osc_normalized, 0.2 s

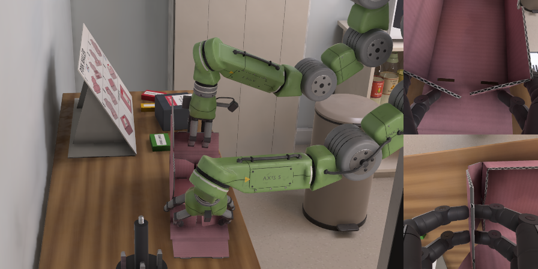R 510 -136 92, 10 -3 -99, 8 100 -2, 0, tips 18 -8 128, 18 7 130, -18 7 130, -18 -7 130. L 528 102 28, -2 -63 -78, -100 3 0, 126, tips 18 74 147, 18 -80 144, -18 -50 146, -18 47 145. Base. Camera 725 1344 866, -14 -88 -45, -99 14 3

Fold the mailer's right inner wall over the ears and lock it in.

[0.009, 0.125, 0.025, -0.179, 0.016, -0.001, 1.00, 0.000, 0.000, 0.000, 0.000, 0.000, 0.000, 0.000, 0.000, 0.000, 0.000, 0.000, 0.000, 0.000, 0.003, 0.000, 0.000, 0.000, 0.000, -0.94, -0.002, -0.012, 0.006, 0.000, 0.000, 0.000, 0.000, 0.000, 0.000, 0.000, -0.007, 0.000, 0.000, 0.000, 0.000]
